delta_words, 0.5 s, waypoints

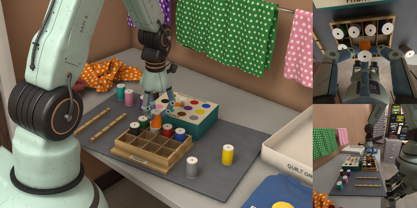R -1 683 1125, 1 100 0, 38 0 -92, 27, tips 0 -21 146, 18 10 146, -19 11 146. Base. Camera 1603, 0 50 86, 100 0 0

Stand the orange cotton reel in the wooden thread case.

R left 28 down 29 away 5 cw 6 close 15t500510496i487493494m514493493 B500500500
